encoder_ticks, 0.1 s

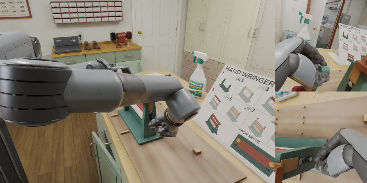R joints 81 64 -90 87 135 -58 41, 562 -131 102, -62 62 -48, 69 15 -70, 0, tips 17 40 123, 24 52 125, 6 50 124, -13 41 60. L joints -14 49 -3 131 54 -28 50, 530 212 149, 32 -78 -54, -94 -20 -27, 13, tips 18 -32 123, 25 -62 125, 6 -61 124, -13 -55 121. Torso joints 693. Base. Camera 409 -676 503, 16 89 -42, 98 -18 -2
2968,2777,1025,3038,3584,1385,2518,0,17,40,123,24,52,125,6,50,124,-13,41,60,1888,2601,2013,3542,2664,1729,2611,13,18,-32,123,25,-62,125,6,-61,124,-13,-55,121,693,0,0,2048

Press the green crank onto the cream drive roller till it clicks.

2968,2776,1025,3037,3584,1386,2518,0,17,42,122,24,51,124,6,49,124,-13,41,61,1809,2503,2011,3599,2539,1693,2682,0,24,-71,104,23,-35,113,6,-49,118,-13,-56,121,693,0,0,2048
